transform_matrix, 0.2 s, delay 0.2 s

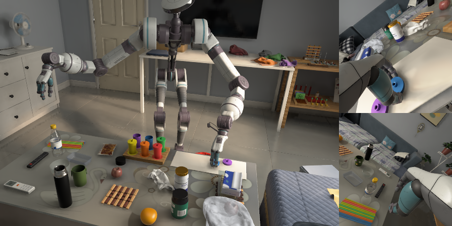R 520 -852 354, 7 -1 -100, 96 -25 7, 27, tips 21 25 153, 22 90 154, 9 54 93. L 795 224 28, 0 -1 -100, -93 37 -1, 52, tips 22 -19 153, 30 -92 155, 6 -91 154. Camera 2145 -167 967, -91 7 -41, 6 100 3
right matrix: 0.252 0.965 0.072 0.520 0.968 -0.252 -0.012 -0.852 0.007 0.073 -0.997 0.354; gripper: 0.027; thumb: 0.021 0.025 0.153; index: 0.022 0.090 0.154; middle: 0.009 0.054 0.093
left matrix: -0.369 -0.930 0.004 0.795 -0.930 0.369 -0.006 0.224 0.004 -0.006 -1.000 0.028; gripper: 0.052; thumb: 0.022 -0.019 0.153; index: 0.030 -0.092 0.155; middle: 0.006 -0.091 0.154

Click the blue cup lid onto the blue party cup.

right matrix: 0.252 0.965 0.072 0.520 0.968 -0.252 -0.012 -0.852 0.007 0.072 -0.997 0.354; thumb: 0.021 0.026 0.153; middle: 0.009 0.054 0.092
left matrix: -0.369 -0.930 0.004 0.794 -0.930 0.368 -0.005 0.224 0.003 -0.006 -1.000 0.039; gripper: 0.037; thumb: 0.022 -0.029 0.152; index: 0.029 -0.085 0.154; middle: 0.006 -0.088 0.153
